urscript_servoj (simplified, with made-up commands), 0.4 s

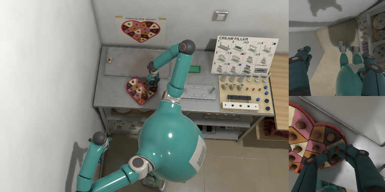R joints 41 142 -49 144 108 -38 155, 259 -407 840, -1 -1 -100, -62 -78 1, 6, tips 0 -12 145, 12 11 147, -12 11 146. L joints 108 83 -39 137 -55 105 -3, 309 208 1023, 0 0 -100, 0 -100 0, 126, tips 0 75 145, 12 -74 147, -12 -74 147. Torso joints 386. Base. Camera -75 529 2661, 17 -40 -90, -92 -39 0
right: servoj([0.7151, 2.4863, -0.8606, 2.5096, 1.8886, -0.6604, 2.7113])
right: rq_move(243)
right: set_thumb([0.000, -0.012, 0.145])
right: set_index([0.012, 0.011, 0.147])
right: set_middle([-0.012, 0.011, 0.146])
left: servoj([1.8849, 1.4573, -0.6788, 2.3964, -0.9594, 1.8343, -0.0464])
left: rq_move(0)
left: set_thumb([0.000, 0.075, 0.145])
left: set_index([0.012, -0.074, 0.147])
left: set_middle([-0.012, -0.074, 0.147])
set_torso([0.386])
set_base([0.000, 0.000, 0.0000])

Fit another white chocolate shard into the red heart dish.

right: servoj([0.7050, 2.4799, -0.8575, 2.5096, 1.8744, -0.6540, 2.7235])
right: rq_move(255)
right: set_thumb([0.000, -0.010, 0.144])
right: set_index([0.012, 0.008, 0.146])
right: set_middle([-0.012, 0.009, 0.145])
